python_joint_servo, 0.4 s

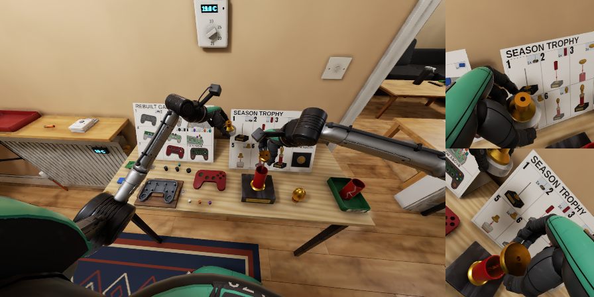R joints 81 43 -86 114 51 -67 57, 479 -45 243, -1 1 -100, 94 35 0, 47, tips 15 15 124, 24 77 125, 6 77 125, -10 42 56, -22 41 51. L joints 29 23 -16 108 38 -76 47, 548 105 281, 7 -58 -81, -99 -13 0, 34, tips 15 -13 124, 15 -79 125, 6 -45 63, -10 -43 56, -22 -42 51. Torso joints 341. Base. Camera 99 19 626, 69 17 -70, 23 -97 -1
right.servo_j([1.416, 0.747, -1.507, 1.984, 0.896, -1.162, 0.987])
right.gripper.move(0.047)
right.move_thumb(0.015, 0.015, 0.124)
right.move_index(0.024, 0.077, 0.125)
right.move_middle(0.006, 0.077, 0.125)
right.move_ring(-0.010, 0.042, 0.056)
right.move_little(-0.022, 0.041, 0.051)
left.servo_j([0.509, 0.397, -0.273, 1.893, 0.657, -1.333, 0.817])
left.gripper.move(0.034)
left.move_thumb(0.015, -0.013, 0.124)
left.move_index(0.015, -0.079, 0.125)
left.move_middle(0.006, -0.045, 0.063)
left.move_ring(-0.010, -0.043, 0.056)
left.move_little(-0.022, -0.042, 0.051)
torso.move(0.341)
base.move(0.000, 0.000, 0.000)

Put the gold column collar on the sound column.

right.servo_j([1.401, 0.740, -1.514, 1.977, 0.876, -1.153, 0.994])
right.gripper.move(0.032)
right.move_thumb(0.016, 0.031, 0.122)
right.move_index(0.023, 0.068, 0.124)
right.move_middle(0.006, 0.069, 0.123)
right.move_ring(-0.011, 0.043, 0.055)
left.gripper.move(0.019)
left.move_thumb(0.016, -0.028, 0.122)
left.move_index(0.016, -0.063, 0.123)
left.move_ring(-0.011, -0.042, 0.056)
